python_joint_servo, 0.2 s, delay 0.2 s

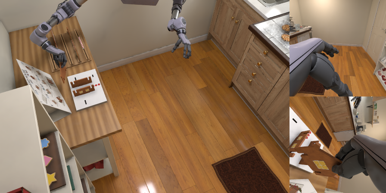R joints 17 55 86 101 -83 -117, 517 -462 271, 60 15 -79, -24 97 1, 2, tips 15 38 124, 21 55 125, 5 55 125, -12 43 56, -28 41 51. L joints -52 8 138 -35 -28 91, 297 301 244, 63 -29 -72, -63 -73 -25, 96, tips 15 12 123, 26 -105 124, 5 -106 125, -16 -106 122, -40 -102 103. Torso joints 713. Base. Camera 1529 212 1425, -58 -7 -81, -11 99 -1
right.servo_j([0.303, 0.957, 1.498, 1.757, -1.456, -2.040])
right.gripper.move(0.002)
right.move_thumb(0.015, 0.038, 0.124)
right.move_index(0.021, 0.055, 0.125)
right.move_middle(0.005, 0.055, 0.125)
right.move_ring(-0.012, 0.043, 0.056)
right.move_little(-0.028, 0.041, 0.051)
left.servo_j([-0.909, 0.142, 2.408, -0.615, -0.488, 1.582])
left.gripper.move(0.096)
left.move_thumb(0.015, 0.012, 0.123)
left.move_index(0.026, -0.105, 0.124)
left.move_middle(0.005, -0.106, 0.125)
left.move_ring(-0.016, -0.106, 0.122)
left.move_little(-0.040, -0.102, 0.103)
torso.move(0.713)
base.move(0.000, 0.000, 0.000)

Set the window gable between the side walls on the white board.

right.servo_j([0.305, 0.957, 1.497, 1.757, -1.456, -2.041])
right.gripper.move(0.000)
right.move_thumb(0.017, 0.053, 0.119)
right.move_index(0.020, 0.045, 0.122)
right.move_middle(0.005, 0.048, 0.121)
right.move_little(-0.028, 0.041, 0.050)
left.servo_j([-0.907, 0.136, 2.408, -0.612, -0.487, 1.574])
base.move(-0.056, -0.069, 0.177)
